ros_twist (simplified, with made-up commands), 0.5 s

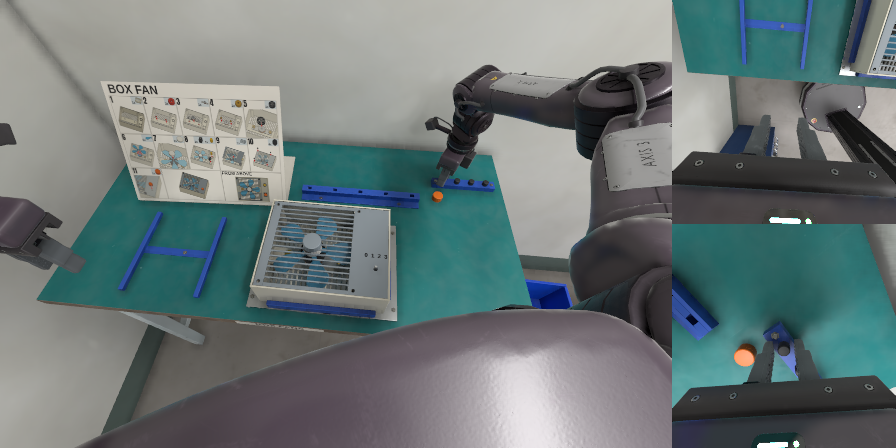R 542 -490 29, 0 0 -100, 59 -81 0, 25. L 397 282 297, 0 0 -100, -42 -91 -1, 33. Base. Camera 121 -23 653, 50 -17 -85, -32 -95 0

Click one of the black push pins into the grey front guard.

right_twist: {linear: {x: 0.001, y: -0.001, z: -0.001}, angular: {x: 0.00, y: 0.00, z: 0.00}}
right_gripper: {position: 0.000}
left_twist: {linear: {x: 0.000, y: 0.000, z: 0.000}, angular: {x: 0.00, y: 0.00, z: 0.00}}
left_gripper: {position: 0.033}
cmd_vel: {linear: {x: 0.000, y: 0.000}, angular: {z: 0.000}}
